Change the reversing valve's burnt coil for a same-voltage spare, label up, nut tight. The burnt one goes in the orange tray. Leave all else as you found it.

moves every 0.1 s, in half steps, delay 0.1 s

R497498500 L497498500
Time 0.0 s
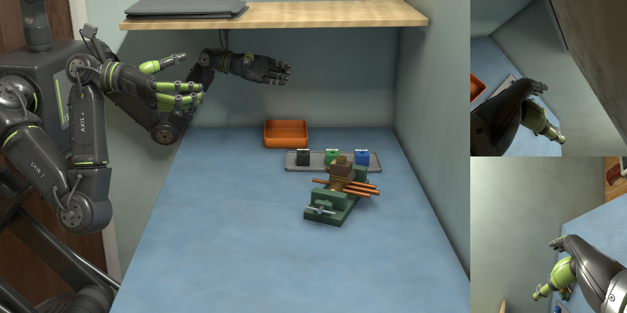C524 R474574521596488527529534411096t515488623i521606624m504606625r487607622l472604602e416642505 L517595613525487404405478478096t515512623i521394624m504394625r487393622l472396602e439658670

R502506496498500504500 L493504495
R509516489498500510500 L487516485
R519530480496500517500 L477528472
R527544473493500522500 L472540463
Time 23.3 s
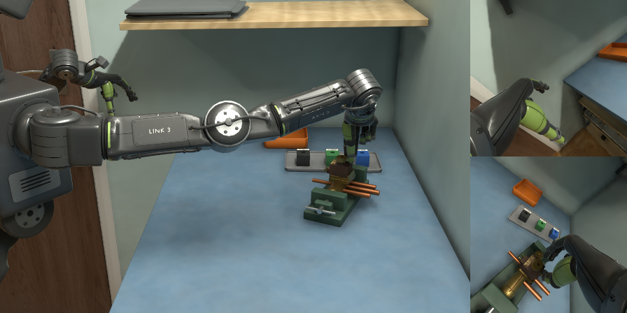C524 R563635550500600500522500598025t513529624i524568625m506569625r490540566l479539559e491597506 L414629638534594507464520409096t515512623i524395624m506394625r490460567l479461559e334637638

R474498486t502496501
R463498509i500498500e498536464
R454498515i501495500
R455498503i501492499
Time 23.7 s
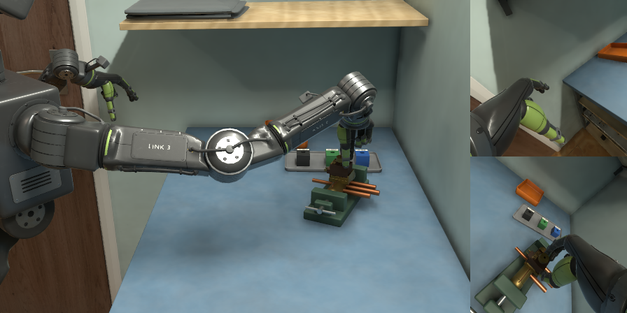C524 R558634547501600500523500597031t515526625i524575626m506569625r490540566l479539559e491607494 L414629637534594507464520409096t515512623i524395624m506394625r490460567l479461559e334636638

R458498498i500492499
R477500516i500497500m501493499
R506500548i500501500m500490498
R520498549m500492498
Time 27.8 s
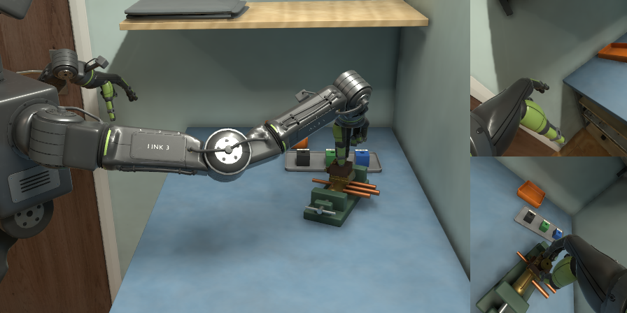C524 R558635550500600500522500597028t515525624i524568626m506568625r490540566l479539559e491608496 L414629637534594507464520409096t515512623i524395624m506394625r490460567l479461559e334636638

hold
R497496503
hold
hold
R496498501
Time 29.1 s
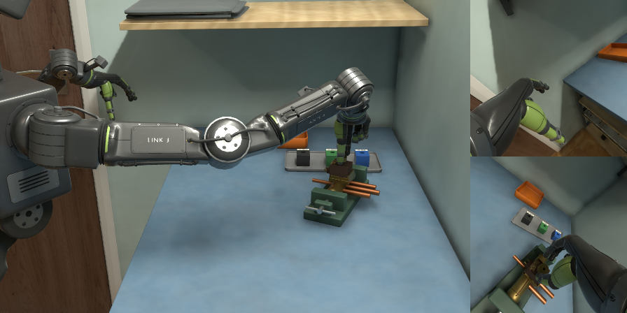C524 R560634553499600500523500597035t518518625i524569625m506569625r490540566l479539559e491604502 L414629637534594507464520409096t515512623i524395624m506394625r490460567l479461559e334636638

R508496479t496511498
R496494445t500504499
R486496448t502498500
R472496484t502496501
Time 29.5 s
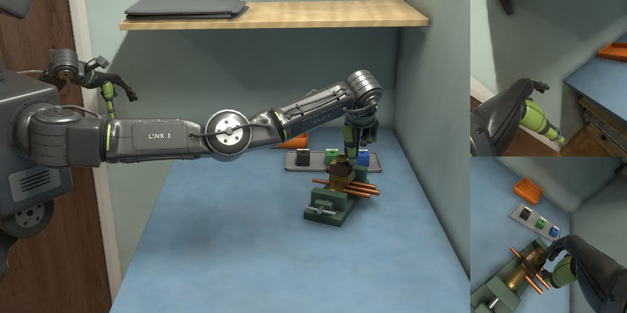C524 R562634547500600500522500597025t513529623i524569625m506569625r490540566l479539559e491600502 L414629638534594507464520409096t515512623i524395624m506394625r490460567l479461559e334636638

R464500508t502497501e499536469
R457498512i500493499e496532466
R456496505i500491499
R458498498i499492499
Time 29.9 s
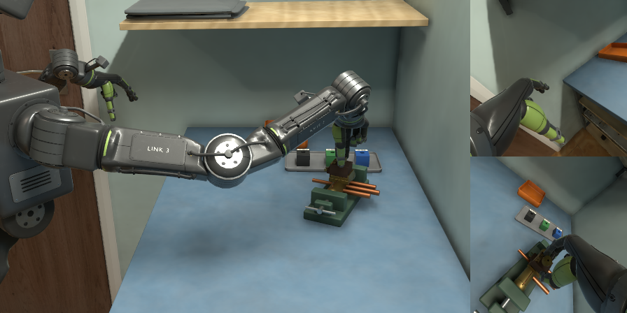C524 R556634548501600500523500597032t515525624i524571626m506573626r490540566l479539559e491609493 L414629638534594507464520409096t515512623i524395624m506394625r490460567l479461559e334636638

R484500503i500498500m501493499
R526500514i500502500m500491498
R535500517m500491498
R517498509m499493498
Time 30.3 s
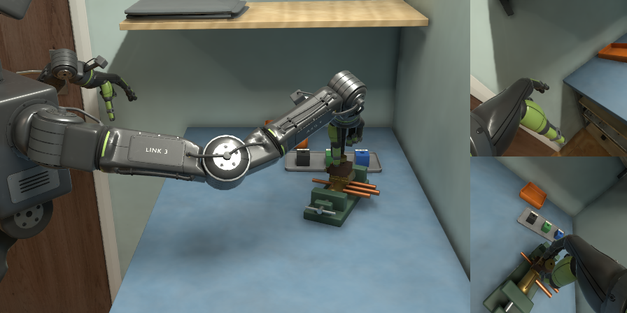C524 R556634550500600500522500597028t515525624i524567625m507570626r490540566l479539559e490610493 L414629637534594507464520409096t515512623i524395624m506394625r490460567l479461559e334636638

Rm500499500
Rm500503501
R497496500
R499496501500514500500
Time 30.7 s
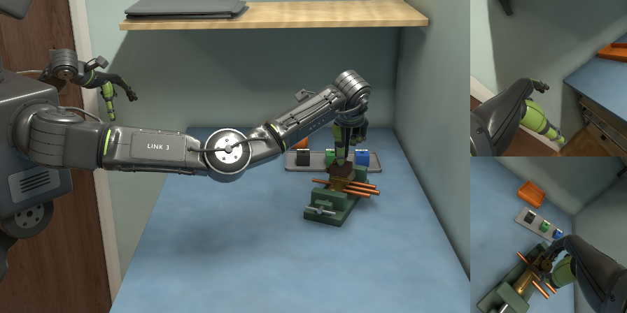C524 R557634550500600500522500597028t515525624i524569625m506567625r490540566l479539559e491608496 L414629637534594507464520409096t515512623i524395624m506394625r490460567l479461559e334636638

R497496503500538500500
R497498500500564500500
R497498500500584500500
R496496501500594500500
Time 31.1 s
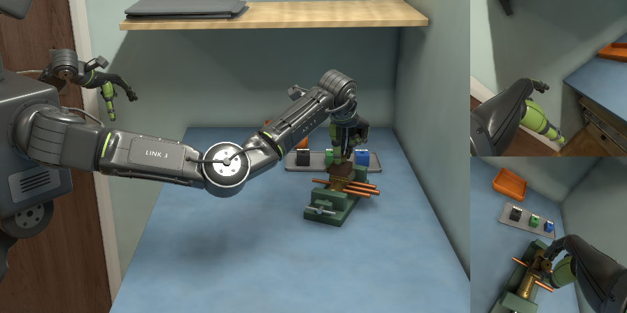C524 R558634550500600500555500583028t515525624i524569625m507569625r490540566l479539559e490613490 L414629637534594507464520409096t515512623i524395624m506394625r490460567l479461559e334636638

R497496503500598500500
R498496504501602501500
R498498504501604501500
R499496501500602500500t500505500i500496500m500495500
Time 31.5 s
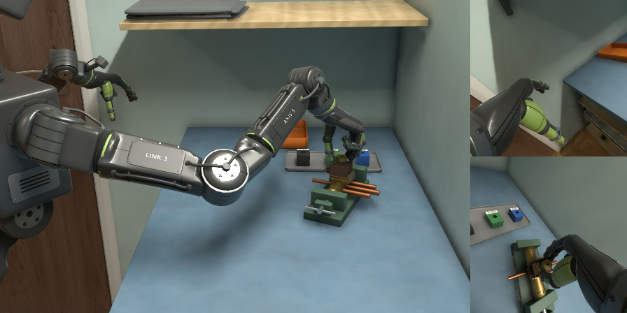C524 R558634551500600500597500522028t515525624i524569625m507569625r490540566l479539559e489616490 L414629637534594507464520409096t515512623i524395624m506394625r490460567l479461559e334636638

R499496501499602501500
R499496501499592501500t500505500i500496500m500494500
R497494500499574501500t500505500i500495500m500494500
Rt500500499m500499500
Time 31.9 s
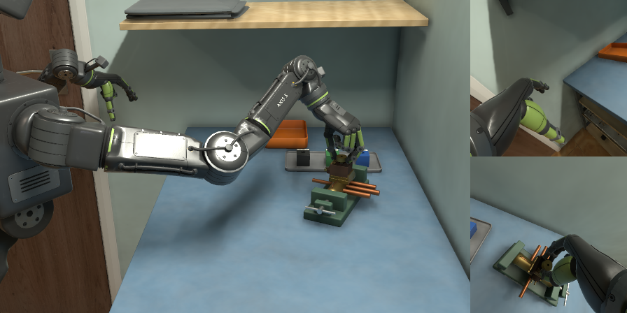C524 R558634551500600501588500453020t515529625i524565625m507565626r490540566l479539559e489614506 L414629637534594507464520409096t515512623i524395624m506394625r490460567l479461559e334636638

R496496498497486500500i500495500
R496498498500444500500t500499499i500495500e507516442
R496498498500414500500i500497500
R496498498500400500500t501506499i499498499m499495498
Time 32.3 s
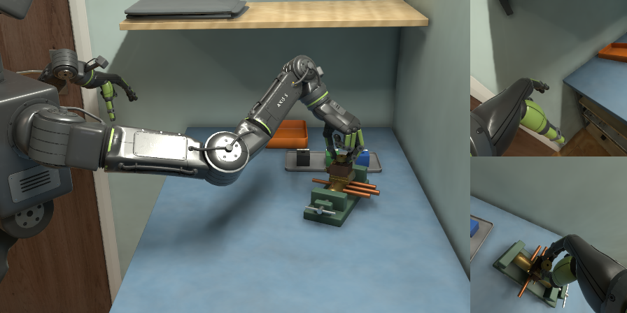C524 R558634551500600500595500470019t515528624i524560626m507564626r490540566l479539559e489613505 L414629637534594507464520409096t515512623i524395624m506394625r490460567l479461559e334636638

R494498500501398501500t501513497i498495497m499492497r500500497l500500497
R494496500501398501500t501518495i498492496m499490496
R496496498500396500500i499491497r500500497l501500497
R497494497503398500500t500515496r500500497l501501498
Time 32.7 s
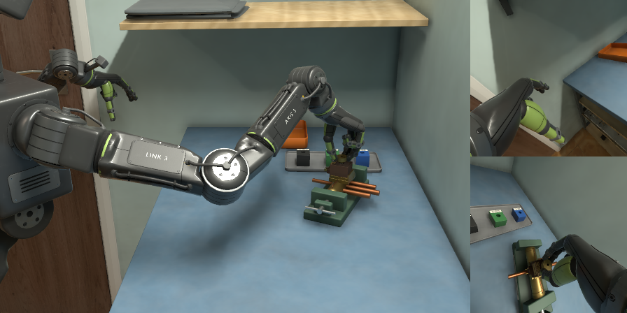C524 R557634551499600499589501545016t516531624i523561625m506563625r490540563l479539557e489616490 L414629637534594507464520409096t515512623i524395624m506394625r490460567l479461559e334637638

R497494497503400500500l501501498
R499494499501410499500r500500497l500500498
R499492499501426499500r500500497l500500498
R499492499503448500500
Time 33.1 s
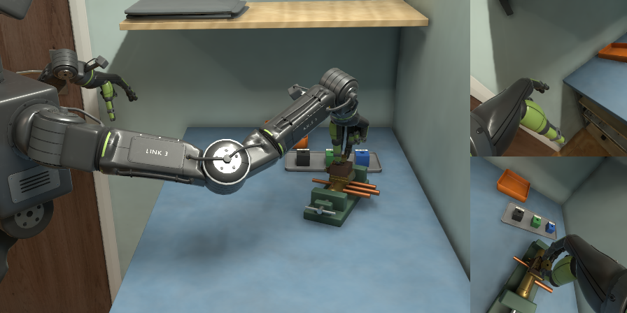C524 R557634551500600499538502592016t516530624i524560625m506562625r490540560l479540555e490612491 L414629637534594507464520409096t515512623i524395624m506394625r490460567l479461559e334637638

R499490499503476500500t499515495m500492497r500501497l500501498
R499488499
R499486499501498499500
Rt498515495r500501499l500501498
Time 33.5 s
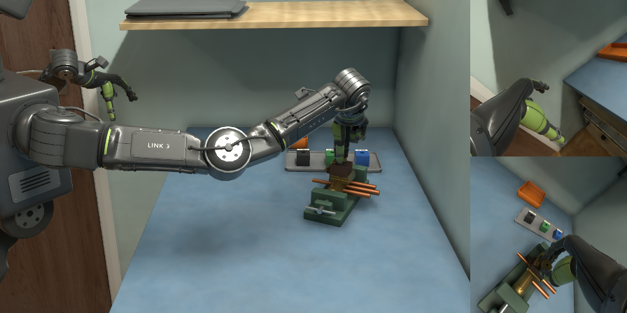C524 R557634550499600499522501597016t516531624i524561625m506563626r490541557l478541552e491607496 L414629637534594507464520409096t515512623i524395624m506394625r490460567l479461559e334637638

hold
hold
R497496500500500500500r500501499
hold
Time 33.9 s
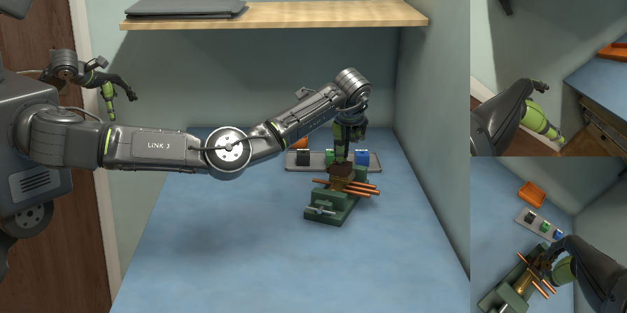C524 R557634550499600499522501598016t516531624i524561625m506563626r490542557l478542551e491607496 L414629637534594507464520409096t515512623i524395624m506394625r490460567l479461559e334636638

hold
hold
R497498500
hold
hold
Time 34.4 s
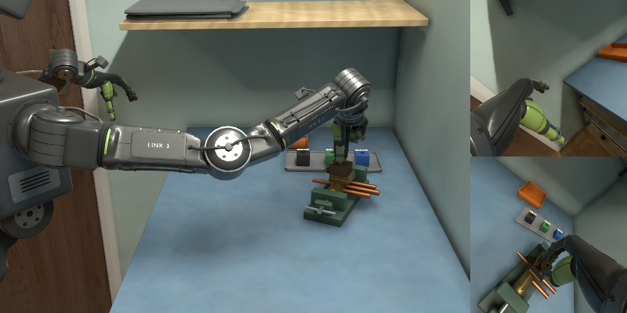C524 R557634550499600499522501598015t515531624i524560625m506563626r490542556l478542550e491607496 L414629637534594507464520409096t515512623i524395624m506394625r490460567l479461559e334636638

hold
R499490499t499511496i498494498m500494497r500501500
R500486500501504499500t500504499i499498499m500498499
R500486500501524499500t500499500i500501500m500501500r500499500
R500488500501550499500t500498500i501503500m500504500r500499500
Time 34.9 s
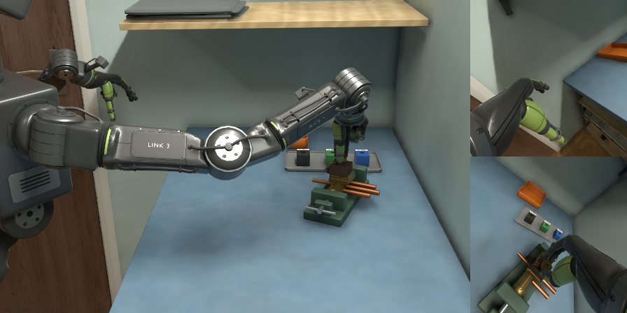C524 R557634551499600499523501597017t515530624i524561625m506563625r490543556l478542550e491607496 L414629637534594507464520409096t515512623i524395624m506394625r490460567l479461559e334637638

R497496500500572500500t499496500i501505500m500506500
R496502501500588500500t499495500i500508500m500506500r500499504l500498503
R496502504500598500500t500497500i499506500m500503500l500499503
R497500503501600501500t500499500i499503500r500499507l501498506
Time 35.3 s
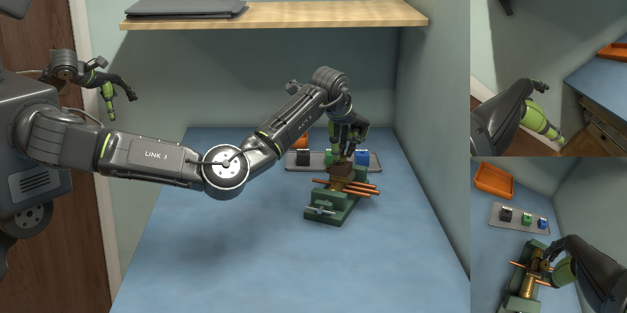C524 R558633550500600499568500573026t515526624i525566625m506568625r490542557l478541551e489614488 L414629637534594507464520409096t515512623i524395624m506394625r490460567l479461559e334636638

R497500503501602501500l501499503
R499500501500602500500t500505500i500496500m501495500r500499506l501499506
R498500504499602501500
R499500501499600501500i500495500m500495500
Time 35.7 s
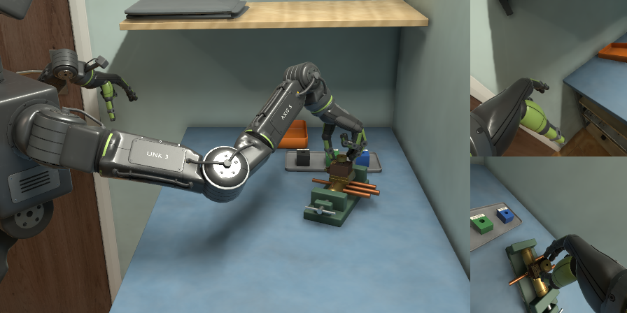C524 R558633551500600501600500505028t515525624i524568625m506568626r491540564l479539557e489616494 L414629637534594507464520409096t515512623i524395624m506394625r490460567l479461559e334637638

R497498500499586501500t500499500i500495500m500494500
R496498498499564501500i500495500m500494500
R496498498497516500500i500495500m500499499
R494498500499466501500i500495500
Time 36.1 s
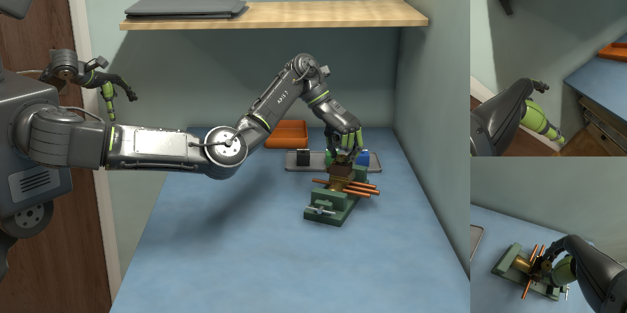C524 R558634551500600501583500445020t515527624i524562625m507564627r491540566l479539560e488612511 L414629637534594507464520409096t515512623i524395624m506394625r490460567l479461559e334636638

R494500500500430503500i500495500e506518430
R494498500500408500500t500503499i499498499m500496499
R494498500500398500500t501510498i499496498m500493498r499501498l500500498
R494498500501396501500t501516496i498492496m499491497r500500497
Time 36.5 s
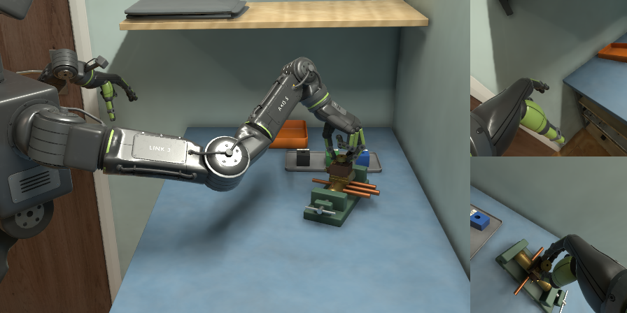C524 R558634551500600500599500487020t515527624i525560626m506563625r491540566l479539560e489615498 L414629637534594507464520409096t515512623i524395624m506394625r490460567l479461559e334637638

R494496500501398501500t501516496i498490497m499491497l501500497
R494496500503398500500r500500497
R496494498503400500500i498491497r500500497l501500497
R496494498501402499500
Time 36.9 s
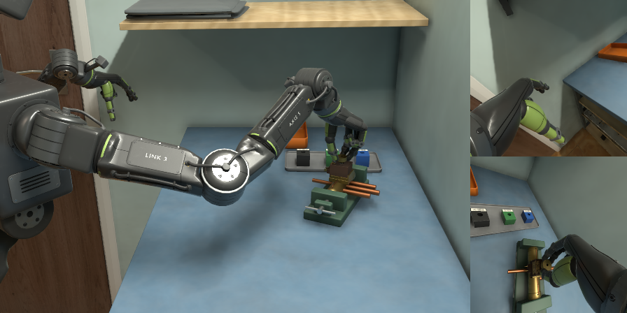C524 R558634551500600499580501560015t516530624i524560626m505562625r491540563l479539557e489615488 L414629637534594507464520409096t515512623i524395624m506394625r490460567l479461559e334637638

R497494500501416499500r500500497l500500498
R497494500503434500500t500514496r500500497l500500498
R496492498503460500500
R497490500500484500500t499514495r500501497l500501498
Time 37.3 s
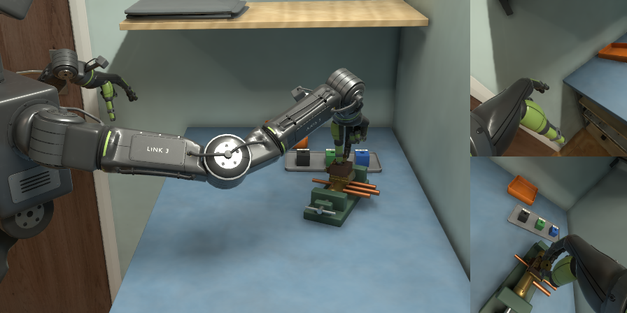C524 R557634551500600500529500596015t516530624i524560625m505561625r491540560l479539554e491609495 L414629637534594507464520409096t515512623i524395624m506394625r490460567l479461559e334637638

R497488500
R496486498
Rt498514496r499501499l500501499
hold
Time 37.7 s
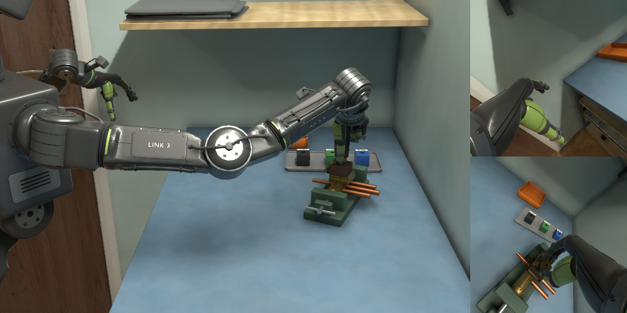C524 R557634551499600499522501598015t516530624i524560625m505561626r491540557l479540552e491607497 L414629637534594507464520409096t515512623i524395624m506394625r490460567l479461559e334637638

hold
R494496500m501491496r500502499l500501499
hold
hold
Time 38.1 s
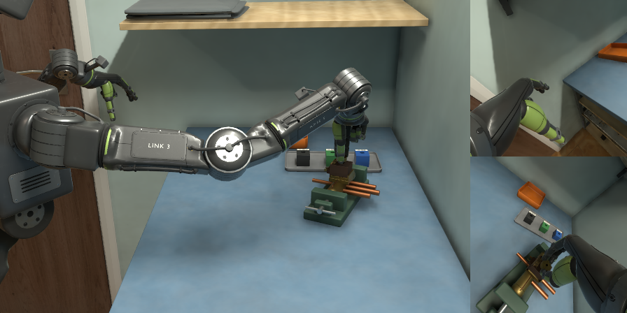C524 R557633551500600500522500598015t515530624i524560625m506561626r490542556l478542551e491607496 L414629637534594507464520409096t515512623i524395624m506394625r490460567l479461559e334637638

hold
hold
hold
R497496500
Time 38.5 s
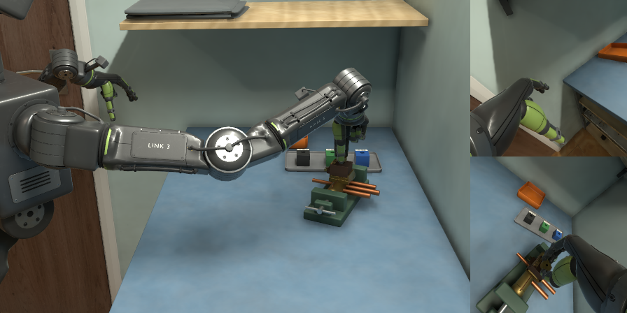C524 R557634551500600500522500598016t514530624i524559625m507562626r490543556l478542551e491607496 L414629637534594507464520409096t515512623i524395624m506394625r490460567l479461559e334637638

hold
Rt500512497i499494498m499492496
R497492500t500504499i500498500m500497499
R499488499500502500500t500499500i500501500m500501500
R497490500501522499500t500497500i500503500m501503500
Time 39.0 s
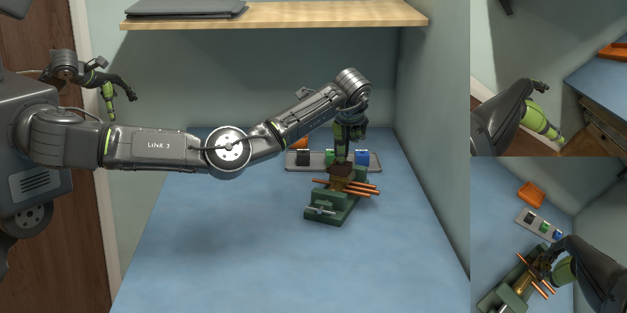C524 R557633551500600500522501598016t514529624i525560625m506562626r490543556l478542551e491607497 L414629637534594507464520409096t515512623i524395624m506394625r490460567l479461559e334637638

R497494500500546500500t500495500i499505500m500505500
R496500498499570501500t501494500i499509500m500507500r500498503l500499501
R496502501500588500500t501498500i499507500r500498506l501498505
R496502501500596500500r500499505l500498504
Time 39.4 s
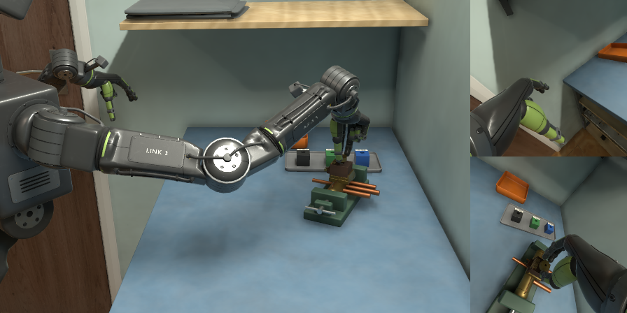C524 R558632550500600499552501585026t514524624i524565626m507567626r490542556l478542551e490612490 L414629637534594507464520409096t515512623i524395624m506394625r490460567l479461559e334637638

R497500503501600501500i500501500r500499503l501498506
R498500504500602500500r500500502
R497500503500602500500t500503501i500496500m500495500r500499505l501499504
R499500501500602500500t500504501i500494500m500494500
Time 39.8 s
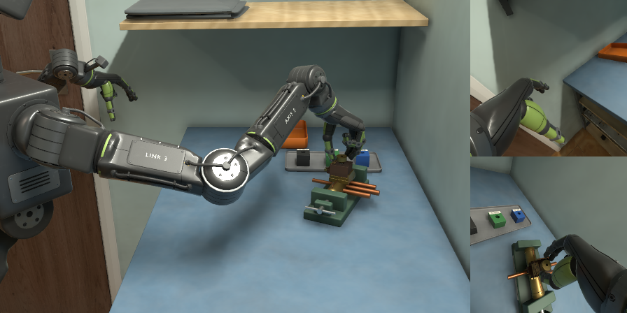C524 R558633551500600500596500526030t515524624i524569626m507569626r490540562l479539557e489616491 L414629637534594507464520409096t515512623i524395624m506394625r490460567l479461559e334637638

R500500500499602501500t500505500i500494500m500494500
R497498500499586501500t500506500i500494500m500494500
R496498501499566501500t500501500i500494500m500494500
R497500500499520501500i500494500m500498499
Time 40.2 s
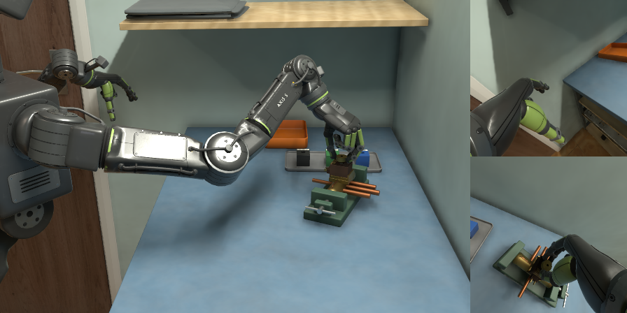C524 R558634551500600501589500455020t515528625i524563626m507564626r490540566l479539559e489613507 L414629637534594507464520409096t515512623i524395624m506394625r490460567l479461559e334637638

R494498500499472501500t500504499i500498499m500496498
R494500500500432500500t501511497i499496498m499493497r500500499l500501499e509518433
R494500500500408500500t501517495i498493497m499490496r500500497l500500497
R493498498501400501500t501520494i498491497m499489496l501500497
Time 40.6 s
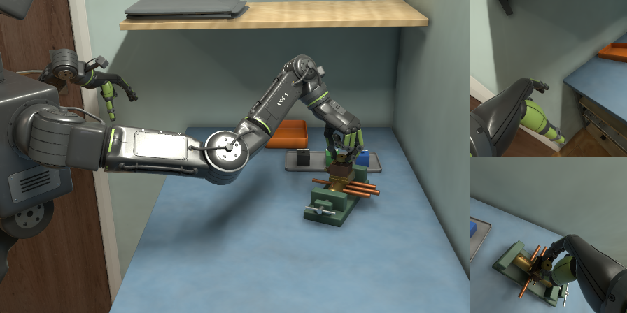C524 R558634551500600500595500468017t515529625i524560626m507563626r490540566l479539559e489614503 L414629637534594507464520409096t515512623i524395624m506394625r490460567l479461559e334637638

R496496498501398501500t500518494r500500497l501500497
R496496498500398500500r500500497l501501497
R496496498500398500500r500500497
R497496497503398500500r500500497l500500498
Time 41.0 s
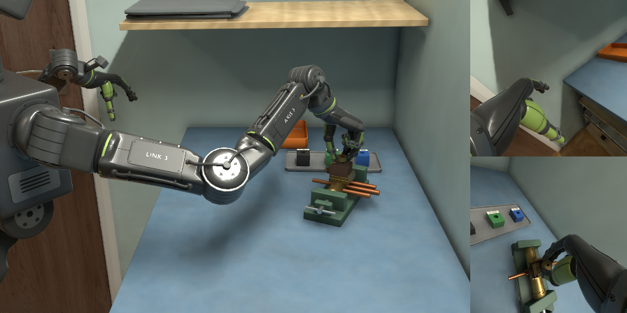C524 R557634551500600499591501542015t516531624i523560625m506562626r490540562l479539556e489616489 L414629637534594507464520409096t515512623i524395624m506394625r490460567l479461559e334637638

R499494496503402500500t500517495r500500497l500500498
R500494497501414499500
R500494497501432499500
R500494497501458499500t499518494r499501498l500501499
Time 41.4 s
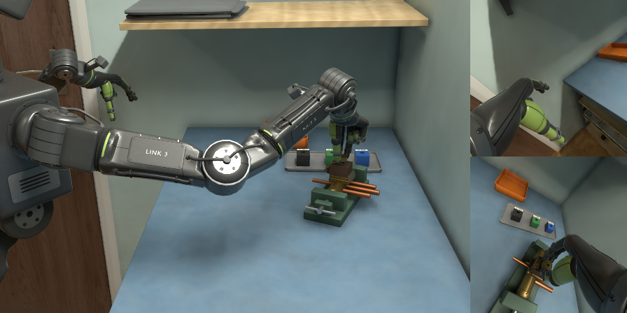C524 R557634551500600499540501591015t516531624i523560625m506562626r491540559l479540553e490611492 L414629637534594507464520409096t515512623i524395624m506394625r490460567l479461559e334637638

R500492497501482499500
R500490497
R499490499r500502499l500501499
Rt499516495i499493498
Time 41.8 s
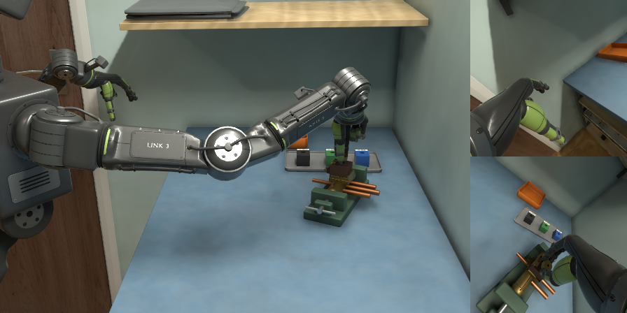C524 R557633551500600500522500598015t515531624i523559625m506562627r490540557l479541552e491607496 L414629637534594507464520409096t515512623i524395624m506394625r490460567l479461559e334637638

Rt500512496i499496498m500492496l500501499
Rr500501499
hold
Rt501513497i500496499
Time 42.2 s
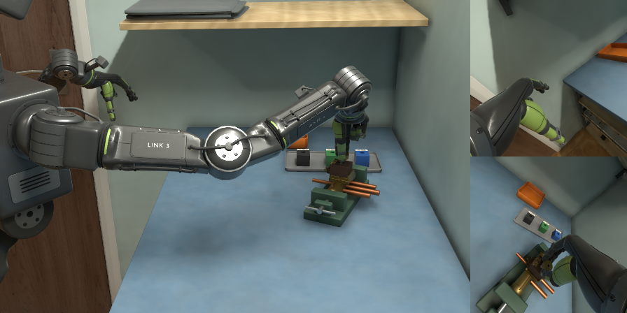C524 R557632550500600500522500598015t514530624i523559625m506563626r490542556l478542551e491607496 L414629637534594507464520409096t515512623i524395624m506394625r490460567l479461559e334637638

R496484501
R493466501
R474464504503502497500
R450474507506504495500
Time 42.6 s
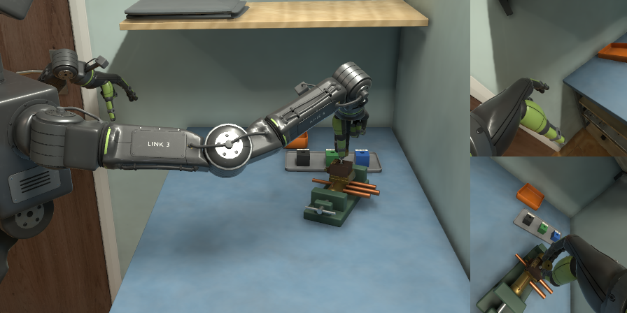C524 R557629551500600500522500598015t514530624i524559625m506563626r490543556l478542551e491605497 L414629637534594507464520409096t515512623i524395624m506394625r490460567l479461559e334637638

R433484509506504495500t501514496i499495499m500491497
R416486514510506493500t502516495i499495498m500490496
R403488518512508492500t502518495i498493498m500489496
R394490520510508491500t502518494e479532432
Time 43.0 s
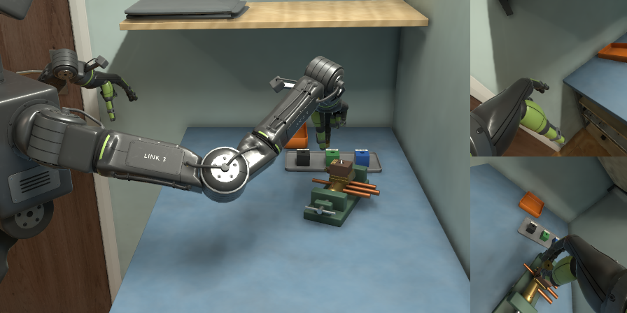C524 R544625553506600505526493596015t514531624i524559625m507563626r490543556l478542551e489615484 L414629637534594507464520409096t515512623i524395624m506394625r490460567l479461559e334637638

R390492524510506491500e480522440
R387494524513506491500
R390496524513508491500
R397494523510508491500
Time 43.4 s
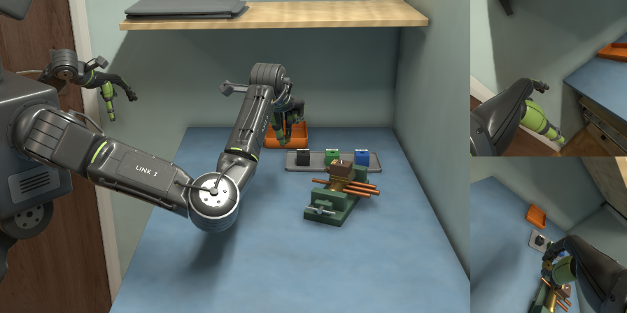C524 R521624558515598513530483594015t514531624i523559625m507563627r490543556l478542551e484621471 L414629637534594507464520409096t515512623i524395624m506394625r490460567l479461559e334637638

R407494522508506490500
R427496520507504493500
R448496514504502496500
R473496506503502497500
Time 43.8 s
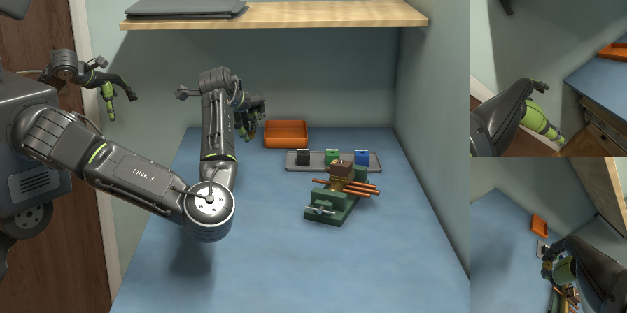C524 R502623564523595519534474590015t514531624i523559625m507563627r490543556l478542551e483623468 L414629637534594507464520409096t515512623i524395624m506394625r490460567l479461559e334637638

R490496501t503515496i499494498
Rt503512497i499495498m499490496
hold
Rm499491496
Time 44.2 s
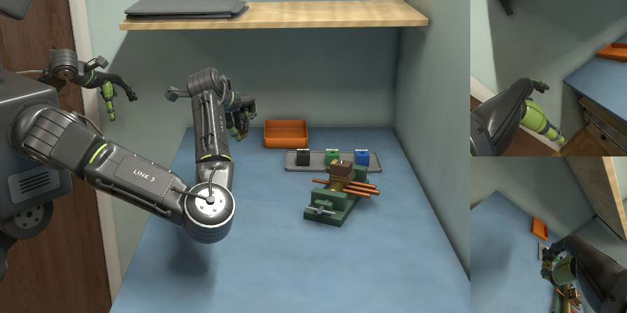C524 R499623565524595520534472590015t515531625i523559625m507563626r490543556l478542551e483624469 L414629637534594507464520409096t515512623i524395624m506394625r490460567l479461559e334637638

hold
R499498499
hold
hold
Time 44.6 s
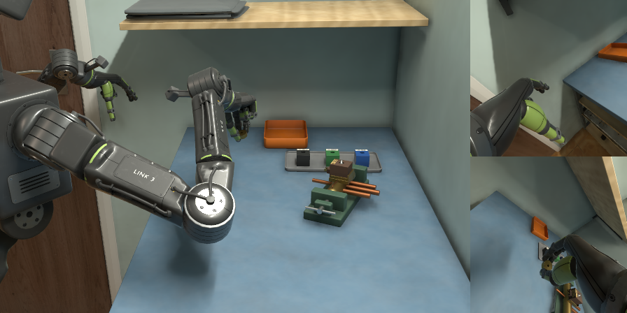C524 R499623565524595520534472590015t516530625i523559625m506562626r490543556l478542551e483624469 L414629637534594507464520409096t515512623i524395624m506394625r490460567l479461559e334637638

Rt500514496i499496499m500493497
hold
hold
B500500498
B500500493
